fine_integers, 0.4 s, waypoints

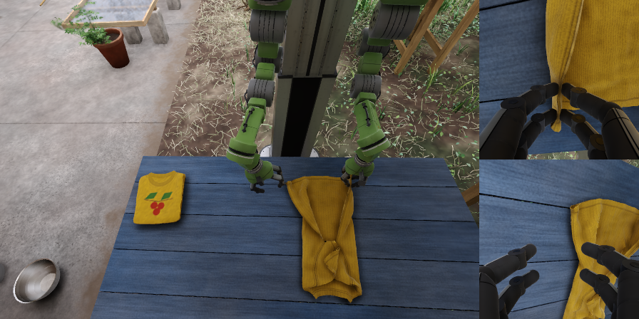R 486 -186 949, -6 37 -93, -16 91 37, 53, tips 18 -34 147, 18 34 147, -18 34 147, -18 -34 146. L 422 146 865, 1 4 -100, -18 -98 -4, 0, tips 19 9 148, 18 -7 149, -18 -8 148, -18 7 148. Base. Camera 905 -229 1750, -55 -8 -83, -5 100 -6
48560,-18552,94919,2655,-30408,-5878,5253,1801,-3411,14681,1842,3442,14654,-1842,3381,14652,-1842,-3382,14634,42204,14648,86524,-30878,2776,-52,0,1881,852,14789,1842,-680,14877,-1842,-819,14840,-1842,673,14833,0,0,0

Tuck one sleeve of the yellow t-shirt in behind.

48563,-18551,94919,2655,-30410,-5876,5304,1800,-3379,14640,1842,3478,14658,-1842,3417,14657,-1842,-3417,14639,41509,12429,85774,-29596,1896,-183,0,1884,-2185,12922,1842,3623,11785,-1842,3384,11847,-1842,-3459,11864,-7,0,-1
